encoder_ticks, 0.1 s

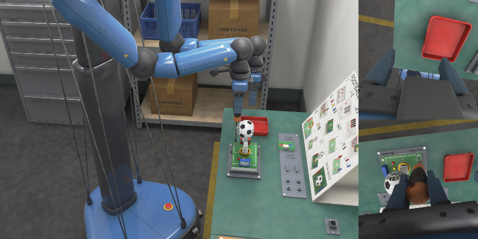R joints -51 32 69 0 -100 11, 419 205 205, 0 0 -100, -65 76 0, 33. L joints 36 -5 103 0 -98 0, 341 408 114, 0 0 -100, 59 -81 0, 82. Torso joints 832. Base. Camera 1123 -775 1045, -57 56 -60, 72 70 -3
1466,2408,2831,2048,905,2171,33,2460,1991,3217,2046,938,2047,82,832,0,0,2048

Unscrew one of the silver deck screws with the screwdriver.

1467,2409,2821,2048,914,1837,0,2460,1992,3215,2046,937,2048,82,832,0,0,2048
